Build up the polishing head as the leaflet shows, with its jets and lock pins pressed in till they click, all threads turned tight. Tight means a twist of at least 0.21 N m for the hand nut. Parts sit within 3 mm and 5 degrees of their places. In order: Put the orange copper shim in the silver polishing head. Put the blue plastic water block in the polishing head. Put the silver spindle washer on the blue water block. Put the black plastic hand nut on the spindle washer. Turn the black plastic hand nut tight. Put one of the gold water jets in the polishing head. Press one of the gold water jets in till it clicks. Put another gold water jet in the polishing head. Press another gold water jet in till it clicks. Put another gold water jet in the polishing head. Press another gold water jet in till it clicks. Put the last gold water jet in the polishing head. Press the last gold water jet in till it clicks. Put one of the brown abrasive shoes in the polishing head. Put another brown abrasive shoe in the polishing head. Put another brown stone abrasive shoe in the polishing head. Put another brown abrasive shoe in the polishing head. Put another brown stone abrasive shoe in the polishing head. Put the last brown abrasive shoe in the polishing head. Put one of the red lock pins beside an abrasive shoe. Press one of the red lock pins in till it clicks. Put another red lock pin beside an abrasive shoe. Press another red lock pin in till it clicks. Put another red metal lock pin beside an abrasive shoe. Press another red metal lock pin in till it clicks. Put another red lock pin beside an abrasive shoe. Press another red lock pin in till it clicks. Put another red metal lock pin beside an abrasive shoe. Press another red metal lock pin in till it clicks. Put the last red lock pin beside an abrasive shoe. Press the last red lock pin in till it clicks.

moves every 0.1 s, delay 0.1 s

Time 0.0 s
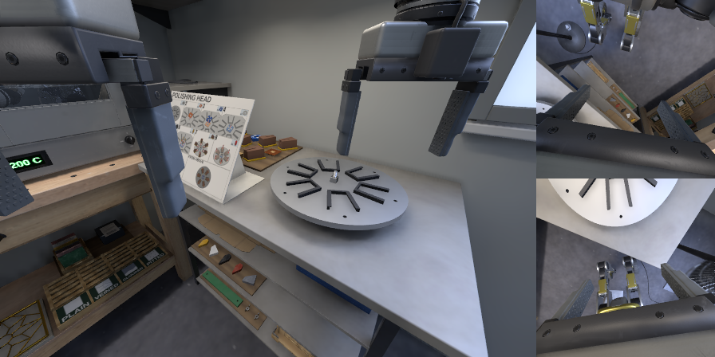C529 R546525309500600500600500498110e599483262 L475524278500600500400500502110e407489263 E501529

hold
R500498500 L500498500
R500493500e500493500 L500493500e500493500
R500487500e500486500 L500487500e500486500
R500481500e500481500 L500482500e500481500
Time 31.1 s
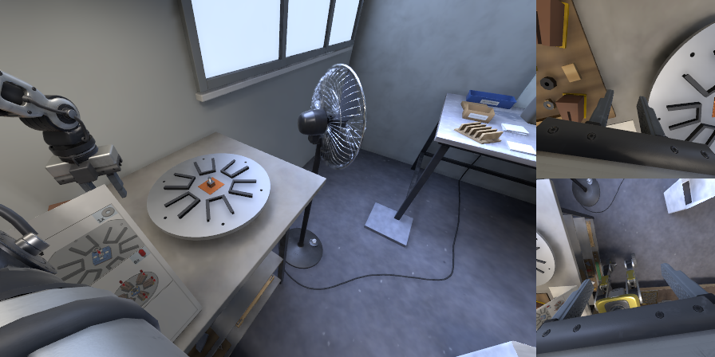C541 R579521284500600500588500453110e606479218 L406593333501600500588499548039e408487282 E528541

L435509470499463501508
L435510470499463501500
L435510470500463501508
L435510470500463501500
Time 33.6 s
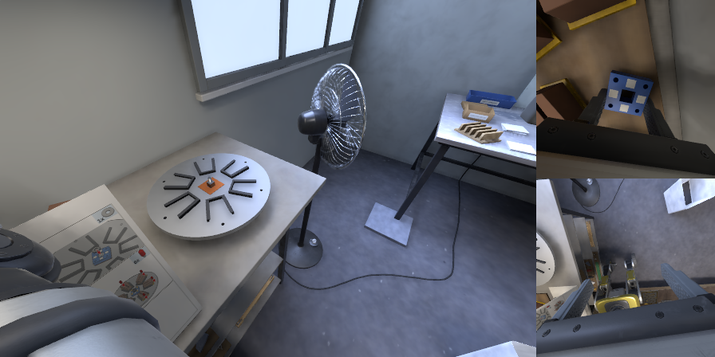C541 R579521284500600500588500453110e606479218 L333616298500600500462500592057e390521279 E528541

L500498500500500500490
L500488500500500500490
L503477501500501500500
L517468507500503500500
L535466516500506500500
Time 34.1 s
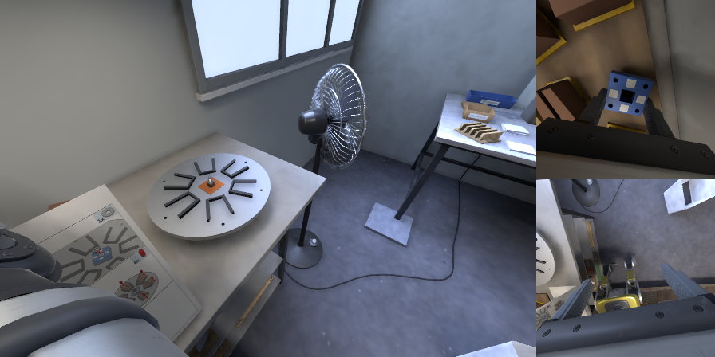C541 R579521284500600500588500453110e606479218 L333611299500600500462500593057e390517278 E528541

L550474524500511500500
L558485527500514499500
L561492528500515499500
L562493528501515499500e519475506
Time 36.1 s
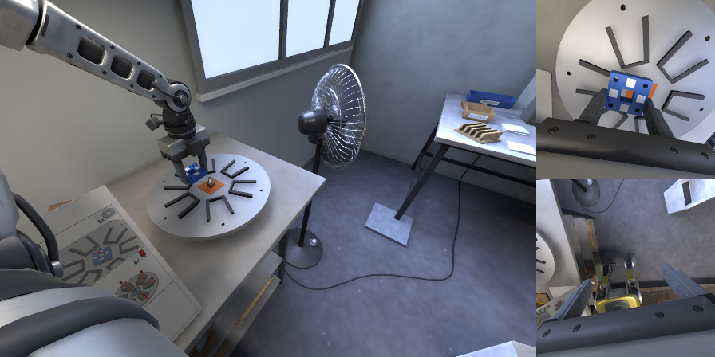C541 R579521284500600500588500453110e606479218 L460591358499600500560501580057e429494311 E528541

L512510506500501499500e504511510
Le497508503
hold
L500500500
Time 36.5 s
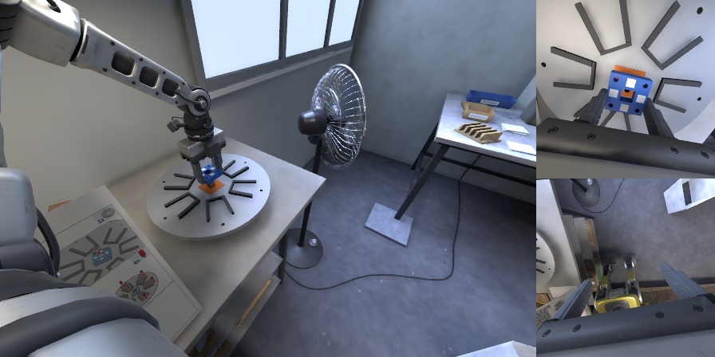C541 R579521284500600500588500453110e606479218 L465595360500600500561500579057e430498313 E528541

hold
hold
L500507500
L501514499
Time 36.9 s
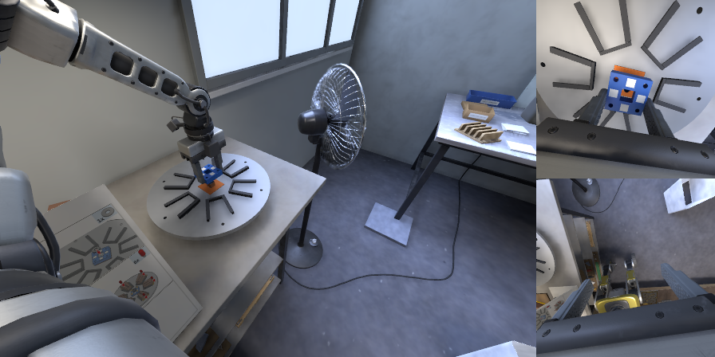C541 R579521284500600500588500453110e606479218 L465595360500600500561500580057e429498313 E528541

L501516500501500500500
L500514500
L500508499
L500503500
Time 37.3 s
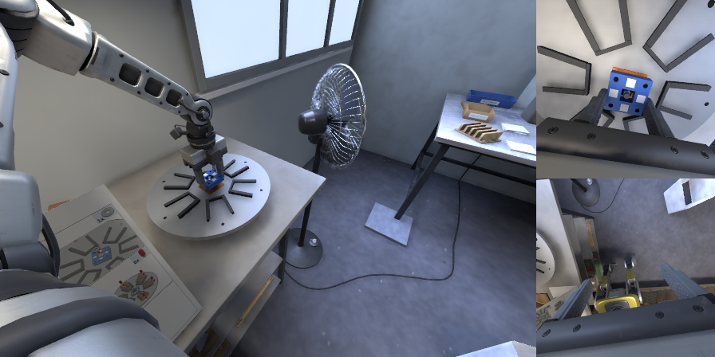C541 R579521284500600500588500453110e606479218 L465601360500600500561500579057e431500316 E528541

hold
hold
L500505500
L500509500
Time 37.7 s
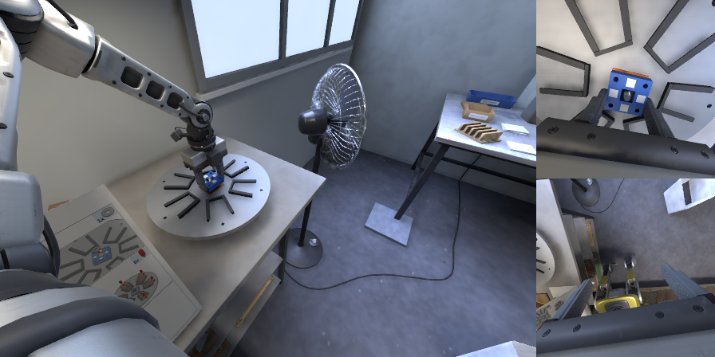C541 R579521284500600500588500453110e606479218 L465602360500600500561499579057e431501316 E528541

L500507500
hold
hold
hold
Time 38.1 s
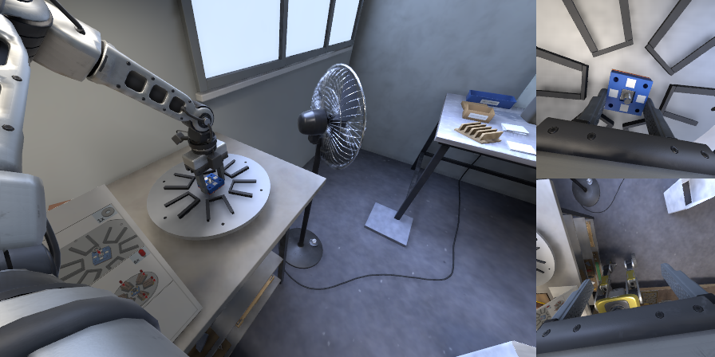C541 R579521284500600500588500453110e606479218 L465604360500600501561500580057e432501317 E528541

L500501500499500500510
hold
hold
hold
L500494499
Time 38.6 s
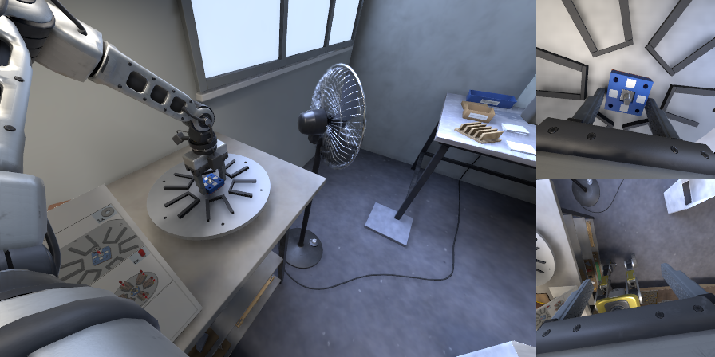C541 R579521284500600500588500453110e606479218 L465604360500600500561500580067e432502317 E528541

L500484500
L491474496
L476467488
L460472481501500500494
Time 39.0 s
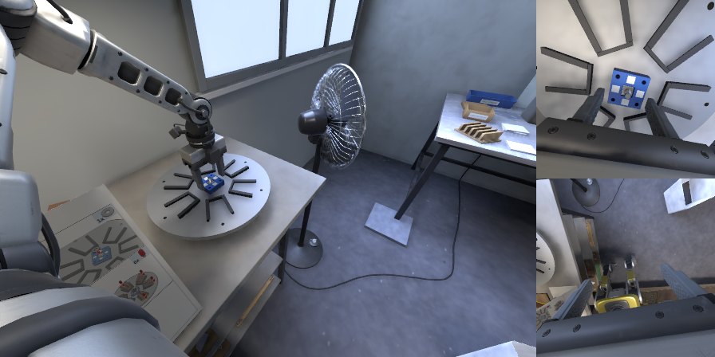C541 R579521284500600500588500453110e606479218 L462596358500600500561500580067e426496310 E528541

L448487475
L443500471499500500497
L442507469
L443508467499501501496
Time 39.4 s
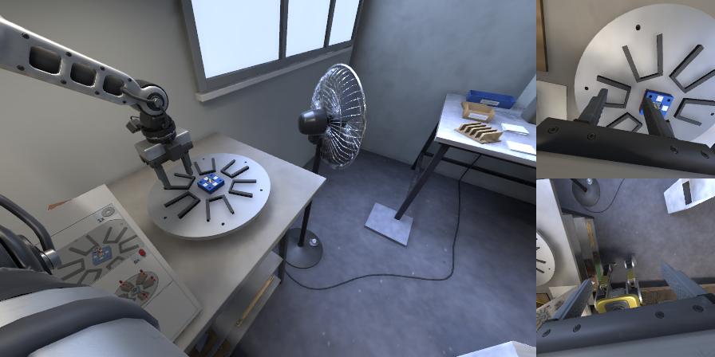C541 R579521284500600500588500453110e606479218 L443591349500600501560499580057e412495298 E528541

L444508465500501501500
L445507462500500501496
L447507459
L449507456500500501497
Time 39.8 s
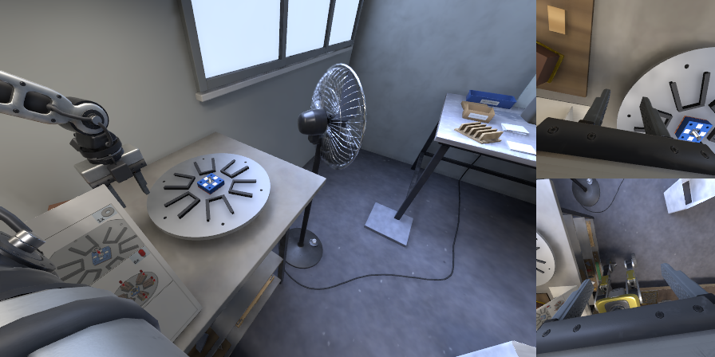C541 R579521284500600500588500453110e606479218 L419594334500600501561499579049e403492281 E528541

L452507453
L455507451499500500496
L457507450
L459510449499500501495
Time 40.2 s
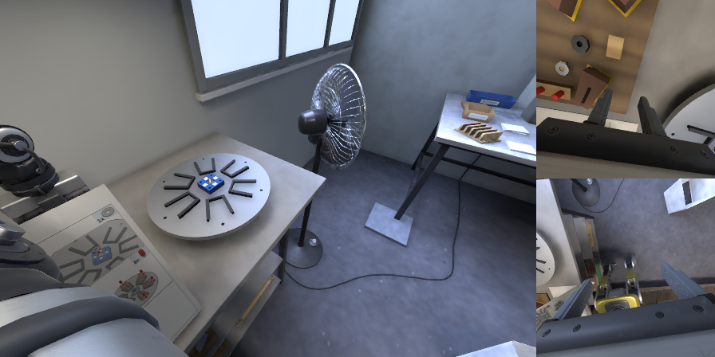C541 R579521284500600500588500453110e606479218 L398597314501600501561499579042e401488265 E528541

L461514450
L468521459
L479527474
L490524488e490515502
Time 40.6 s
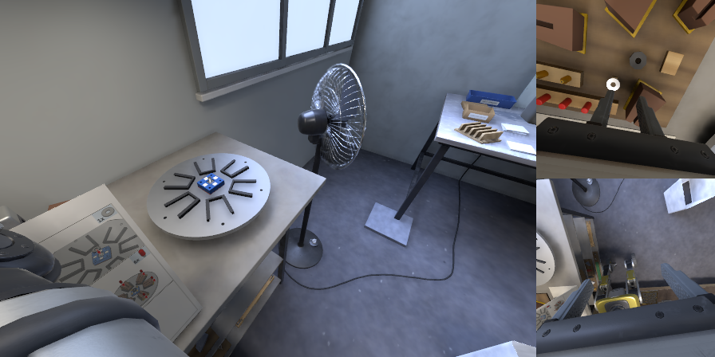C541 R579521284500600500588500453110e606479218 L382604293500600501561499579037e398490254 E528541

L497512496e494508501
L499503499e498502501
L500500500500500500500e500500502
hold
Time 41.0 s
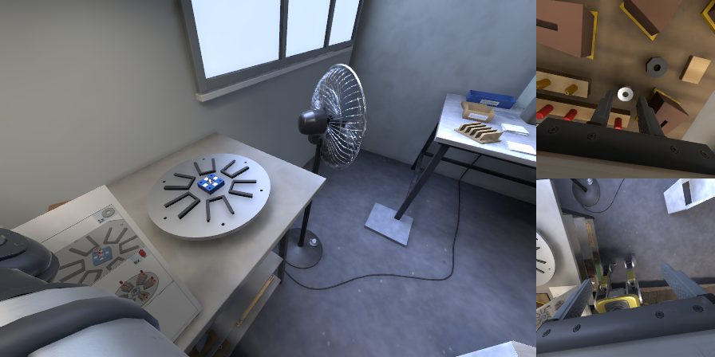C541 R579521284500600500588500453110e606479218 L379611290500600500561500579037e396495254 E528541

hold
L500500500
L500505500
L500514499
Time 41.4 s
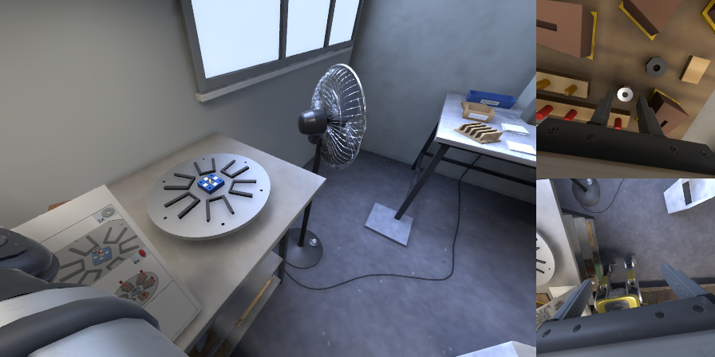C541 R579521284500600500588500453110e606479218 L379610290500600500561500579037e396495254 E528541

L500515500
L500508500
hold
hold
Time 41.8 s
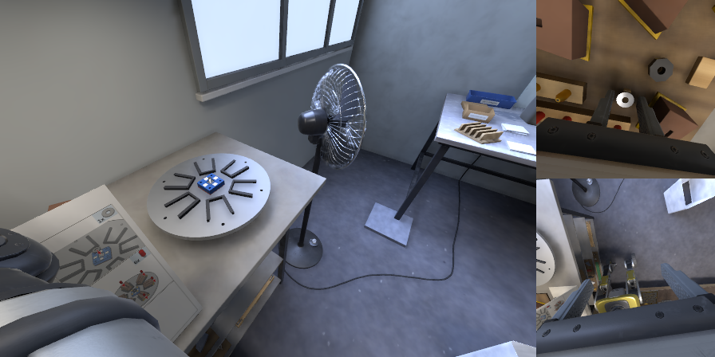C541 R579521284500600500588500453110e606479218 L379615290500600500561500579037e394498257 E528541

hold
L500500501500500500495
hold
L500500500500500500495
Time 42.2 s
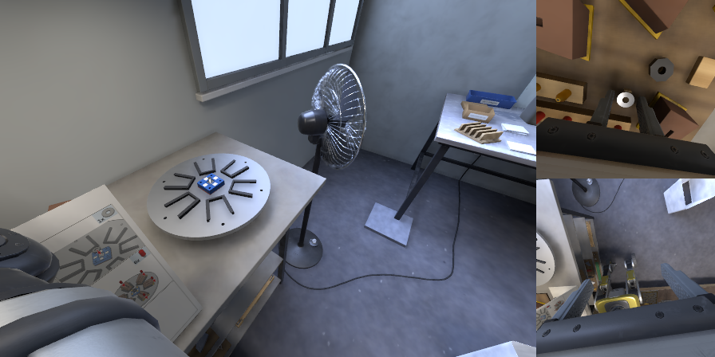C541 R579521284500600500588500453110e606479218 L379615290500600500561500579033e394497257 E528541

hold
L500500500500500500495
hold
L500499500500500500495
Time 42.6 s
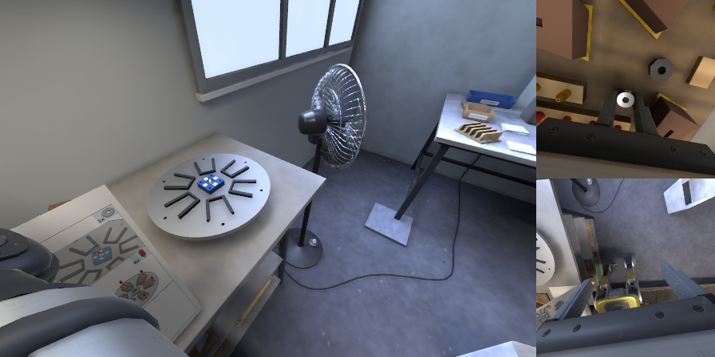C541 R579521284500600500588500453110e606479218 L379615290500600500561500579026e394497257 E528541

hold
L500494500
L500483500
L505470506
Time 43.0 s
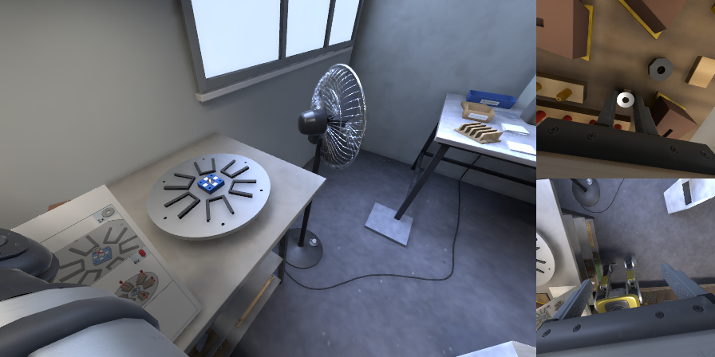C541 R579521284500600500588500453110e606479218 L379614290500600500561500579026e395497257 E528541

L514460519
L524460532e514480501
L533469543e511486514
L538477550e507492525
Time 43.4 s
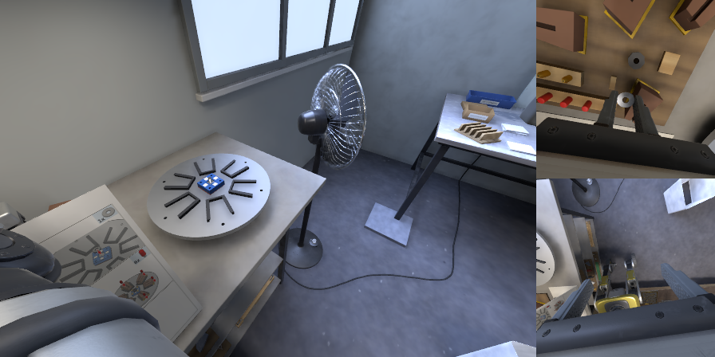C541 R579521284500600500588500453110e606479218 L385599298500600500561500579026e400488254 E528541

L540483552e505497531
L542486551e505500533
L545488550e505504534
L548490548
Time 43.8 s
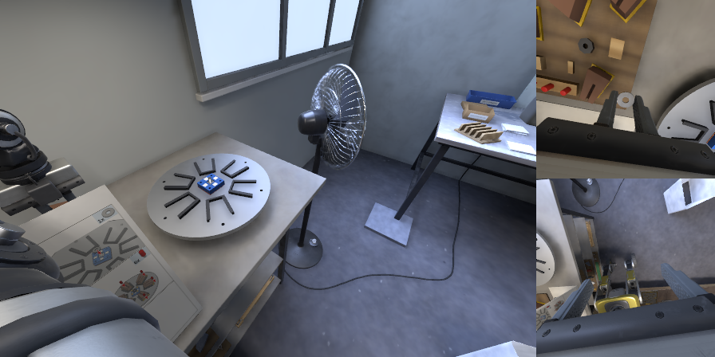C541 R579521284500600500588500453110e606479218 L405589322500600499561501579026e404486271 E528541

L551493545
L553497542
L556500539
L558502537
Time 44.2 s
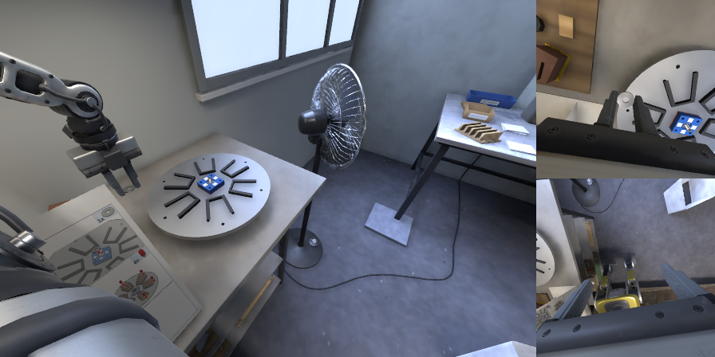C541 R579521284500600500588500453110e606479218 L427587341500600499561501579026e409490289 E528541

L559504535
L556507531
L552509528
L543513523
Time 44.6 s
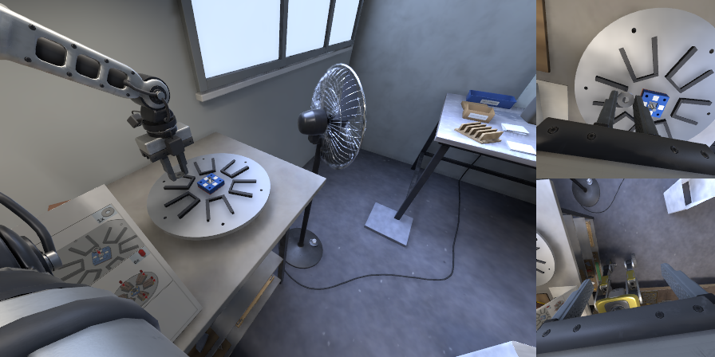C541 R579521284500600500588500453110e606479218 L452589355499600499561501579026e422495307 E528541

L530517516
L517515509
L506508504
hold
